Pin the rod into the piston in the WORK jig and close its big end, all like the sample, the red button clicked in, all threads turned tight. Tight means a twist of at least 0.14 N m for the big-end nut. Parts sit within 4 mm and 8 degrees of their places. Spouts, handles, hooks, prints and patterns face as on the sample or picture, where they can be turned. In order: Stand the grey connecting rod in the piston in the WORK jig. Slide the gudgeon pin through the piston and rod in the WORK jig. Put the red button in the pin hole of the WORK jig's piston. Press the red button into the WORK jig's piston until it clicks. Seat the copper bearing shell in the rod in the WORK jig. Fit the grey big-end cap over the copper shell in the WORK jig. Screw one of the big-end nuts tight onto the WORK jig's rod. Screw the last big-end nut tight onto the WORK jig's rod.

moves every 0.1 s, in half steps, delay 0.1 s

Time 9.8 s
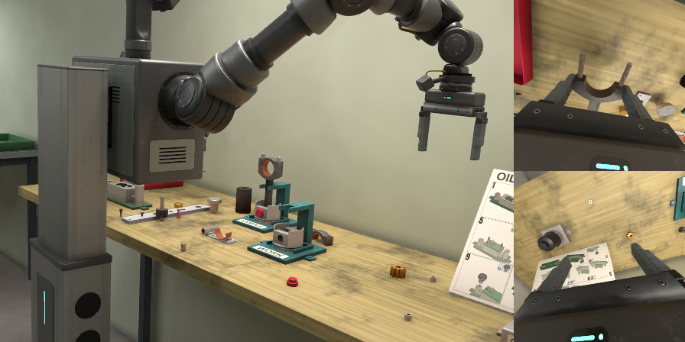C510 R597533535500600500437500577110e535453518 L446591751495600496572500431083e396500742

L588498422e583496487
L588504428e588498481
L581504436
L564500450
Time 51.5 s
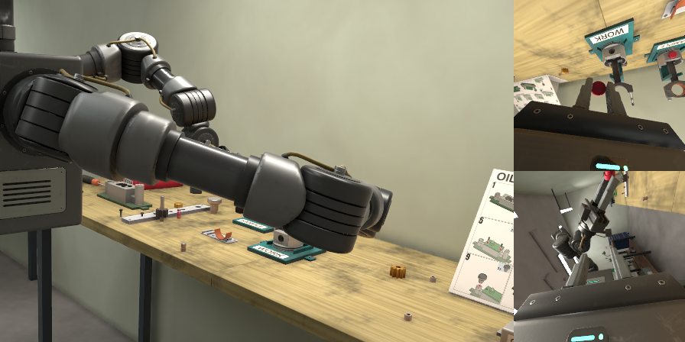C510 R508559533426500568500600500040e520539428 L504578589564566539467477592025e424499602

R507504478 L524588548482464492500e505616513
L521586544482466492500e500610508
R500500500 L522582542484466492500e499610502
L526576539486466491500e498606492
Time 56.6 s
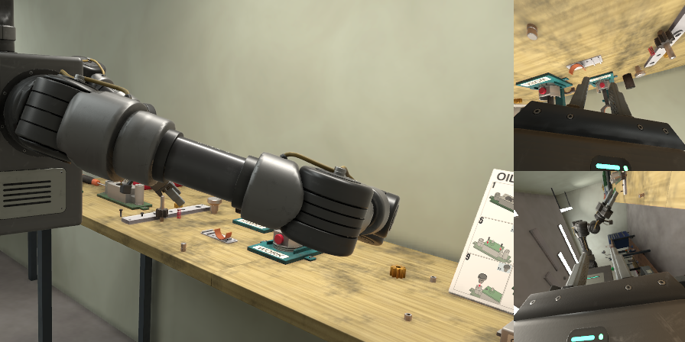C510 R509559530426500567500600500040e519539426 L445588629551569551467462586036e376510638

L452508515505506505500
L477504507
hold
hold
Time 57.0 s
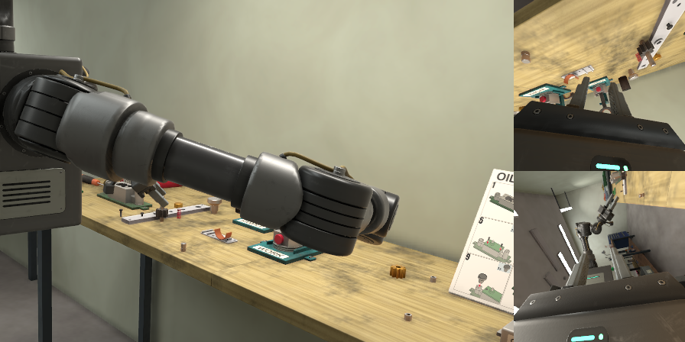C510 R509559530426500567500600500040e519539426 L439589632551569551470459586036e368511640

hold
hold
B506500500
B517500500
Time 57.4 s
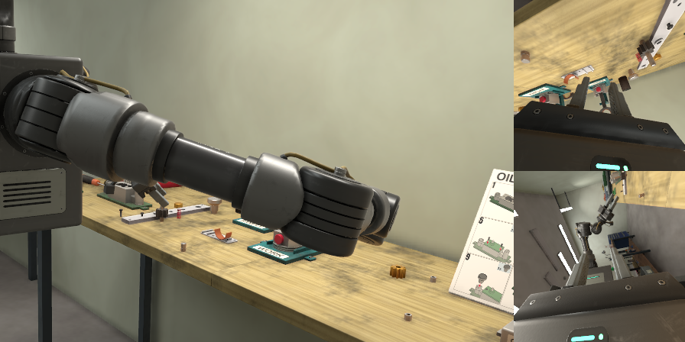C510 R509559531426500567500600500040e520539426 L439589632551569551470459586036e369511640

B531500500
B542500500
B553500500
B560500500
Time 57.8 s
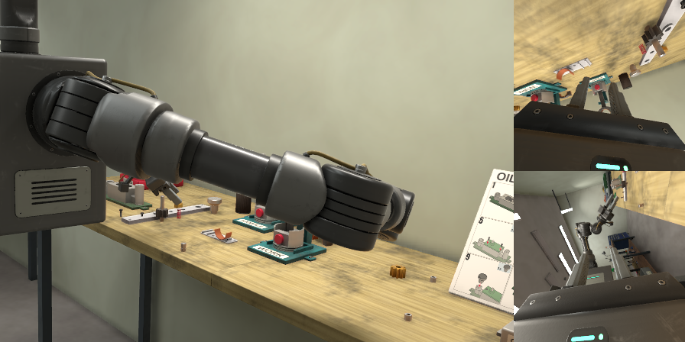C510 R522559541426500567500600500040e532539436 L452589642551569551470459586036e382511650

B565500500
B567500500
B568500500
B566500501
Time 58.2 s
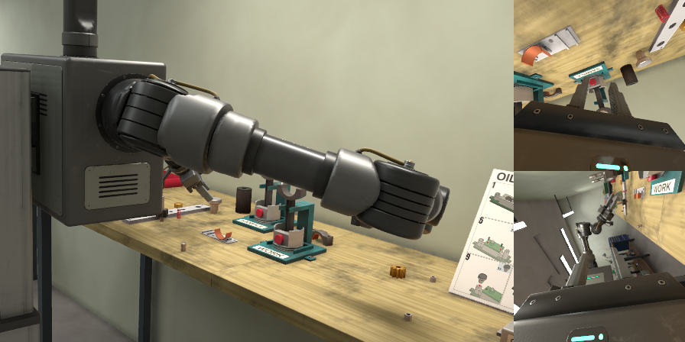C510 R544559558426500567500600500040e554539453 L473589659551569551470459586036e403511667

B562500501
B554500500
B545500500
B533500500
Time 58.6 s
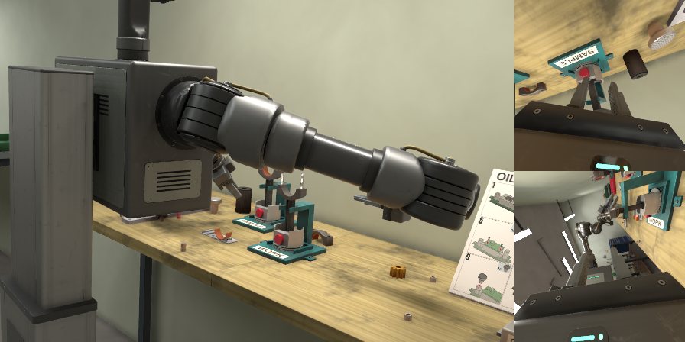C510 R562560572426500567500600500040e572539467 L492590673551569551470459586036e421511681

B521500500
hold
hold
hold
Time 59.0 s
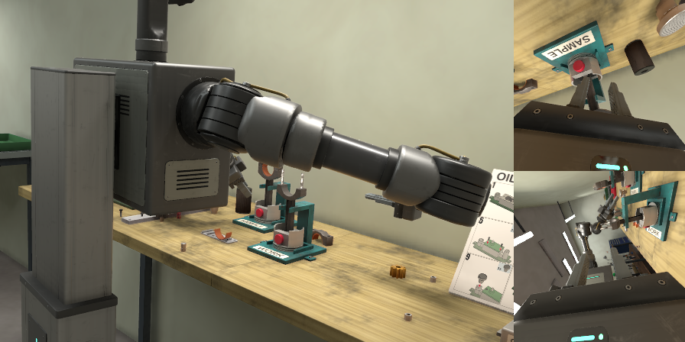C510 R566559576426500567500600500040e576539471 L496589677551569551470459586036e425511685

hold
hold
R503502503500500500540
R497504505503500495540
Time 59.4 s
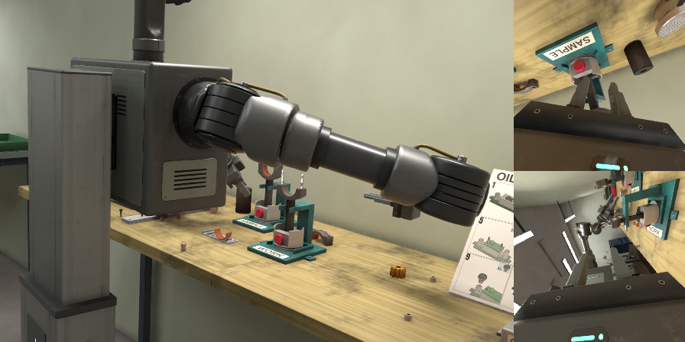C510 R566559575426500567500600500040e576539471 L496589676551569551470459586036e425511684

R489508507506500490540
R482518512510500481540
R478526520514500474528
R475532526517500469500
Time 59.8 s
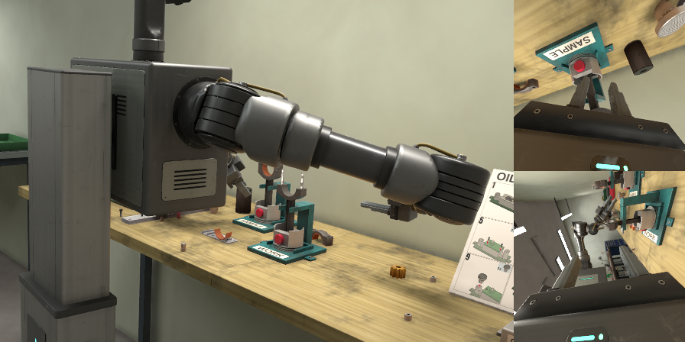C510 R563563578426504567512599507085e576538472 L495589676551569551470459586036e425511684

R471534527519500467500
R471534525519498467500
R471534525521498466500
R473534525519498467500
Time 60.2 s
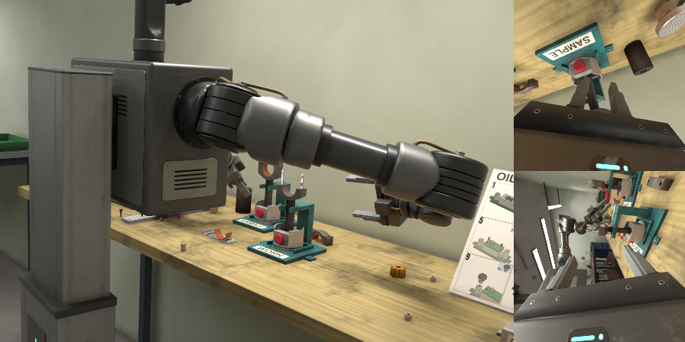C510 R557570583427511568534592521085e577538476 L495589676551569551470459586036e425511684

R473538525518496465500
R475538524518496465500
R473538525518496465500
R475536524519494467500
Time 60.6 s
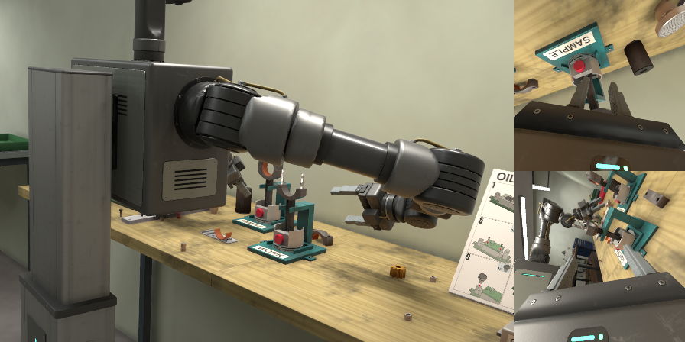C510 R552577588429520568554577534085e578537481 L495589676551569551470459586036e425511684

R474536522519492467500
R475538524517492467500
R473538525516492465500
R473536525516492465500
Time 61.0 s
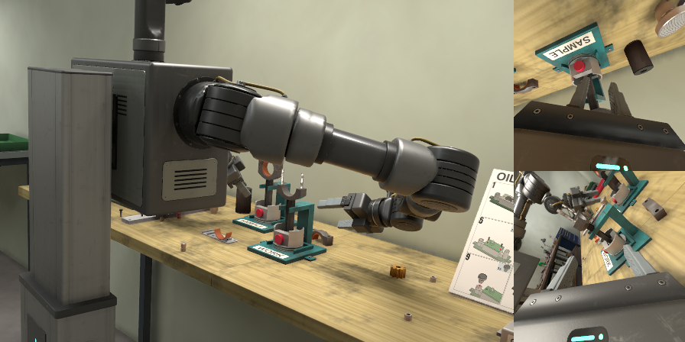C510 R546585593431528567568557547085e578537487 L495589676551569551470459586036e425511684

R473536525517492467500
R473534525517490467500
R473534525517488467500
R473532527517488467500
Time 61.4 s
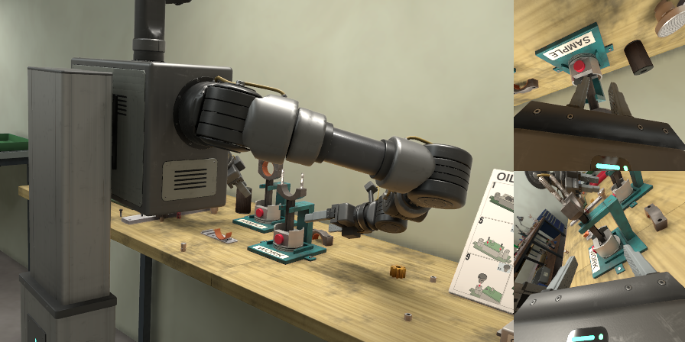C510 R541592598434535566575533558085e578537493 L495589676551569551470459586036e425511684

R470532530517488467500
R470528530515488468500
R468526530513488470500e497492548
R467526533511490475500
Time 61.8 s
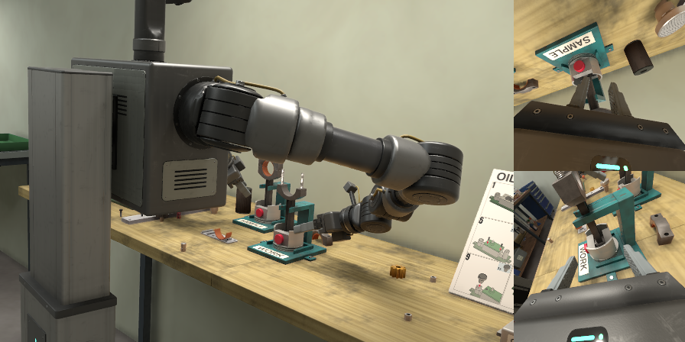C510 R535599604437543564574509567085e578537502 L495589676551569551470459586036e425511684

R466528537508494482500
R464528539504496491500
R466526537
R470522532
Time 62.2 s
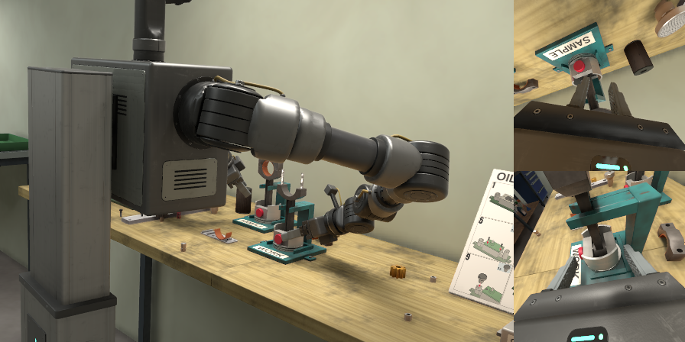C510 R527604612438545564572501570085e575540512 L495589676551569551470459586036e425511684

R477516524500502500460
R485510514500502500460
R491504506500500500460
R502502508501500498460
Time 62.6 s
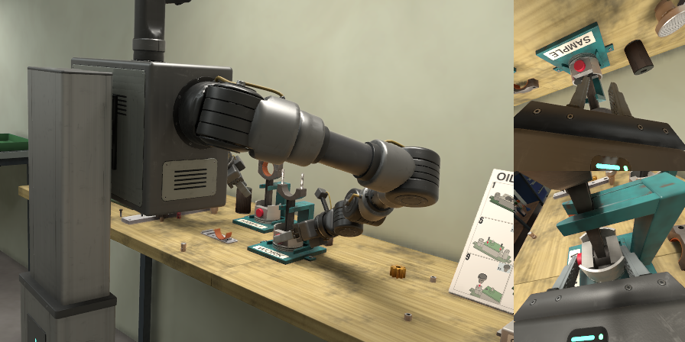C510 R524606615438545564572501569070e573542515 L495589676551569551470459586036e425511684

R501504506501500498460
R501504506501500498460
R501504506501502498460
hold
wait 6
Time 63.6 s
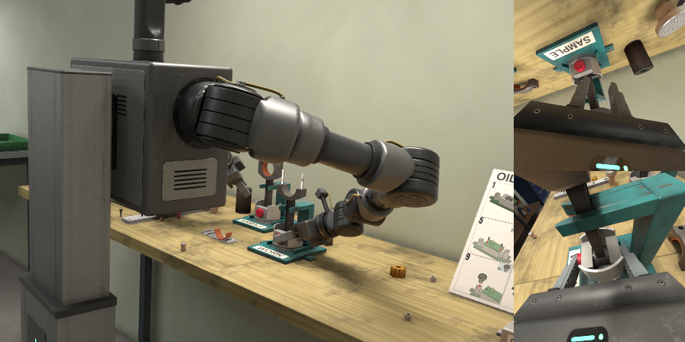C510 R524606615437545564572501570070e573542515 L495589676551569551470459586036e425511684

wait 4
R501502506501500498514
hold
hold
R499502504
hold
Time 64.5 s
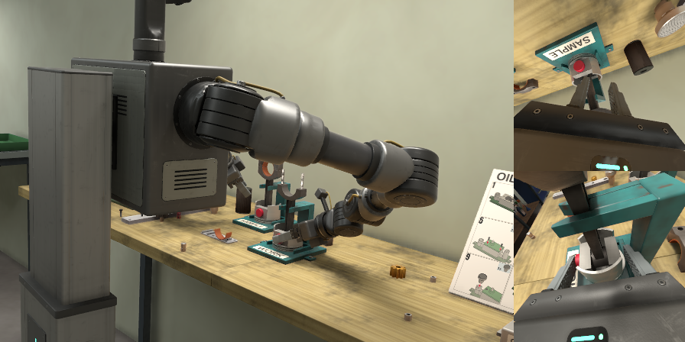C510 R524607616438545564572500570084e573543515 L495589676551569551470459586036e425511684

hold
hold
R502498500 L500500498500500500497
R508494492 L498502492499504504500
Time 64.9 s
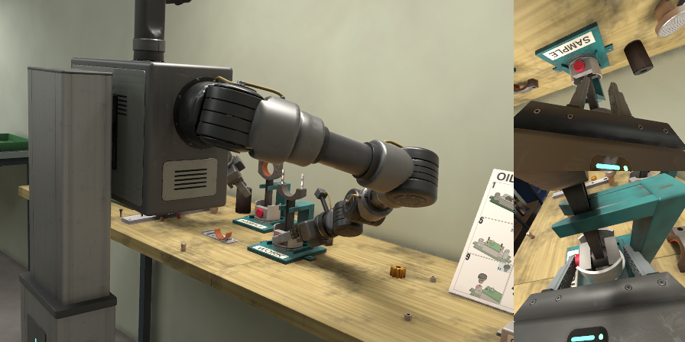C510 R524607616438545564572500570084e573543515 L495589676551569551470459586033e425511684

R518486481 L496504482498506511500
R534476463 L494506466498512519500
R549466447 L493508452498518525500
R563462436 L493506444497522531500e551456480
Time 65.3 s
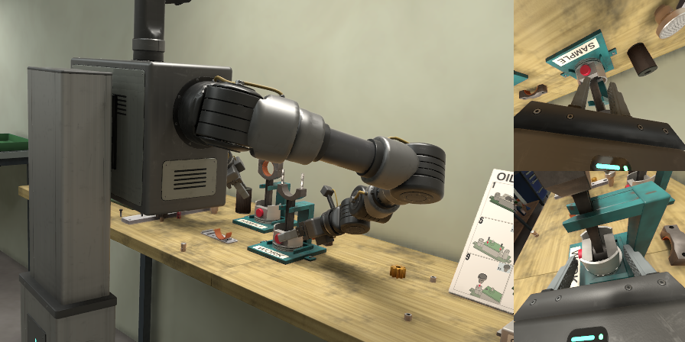C510 R530602609438545564572500570084e576538508 L494590670547576546482458589033e431508683

R568460431 L491502443495524532500e554446475
R575464427 L490500441493524532500
R581468423 L488500441493526532500
R585472424 L486502442493528530500
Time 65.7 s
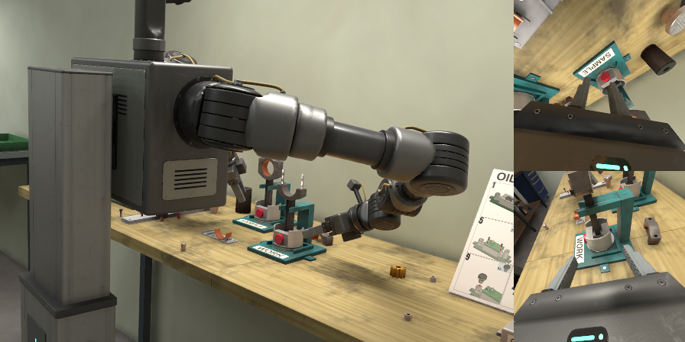C510 R545595595438545564572500569084e580531493 L492591658535587535507460591033e440500678

R585474424 L484504442490528529500
R582474427 L480510443488528529500
R574474431 L477514446488528527500
R556480448 L475518448488528526500
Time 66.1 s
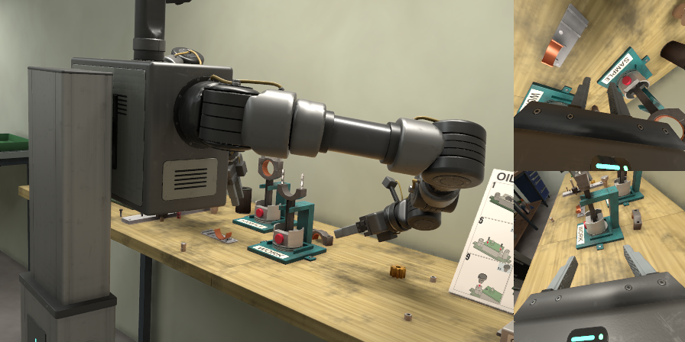C510 R562589580438545564572500570084e580525480 L489592647523595523533470590033e445498676

R535488467 L476524450488528526500
R515494486 L476530452485530524500e519514492
R505498497 L478534458485530522500
L480538466484530520500
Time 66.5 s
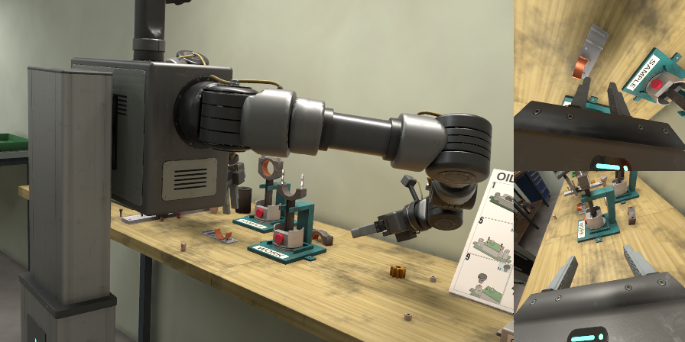C510 R567588575438545564572500570084e580523477 L484598637510599510555486582033e449501675

L483538471486528518500
L489532480489520515500
L493522489492512510500
L497510497495506505500
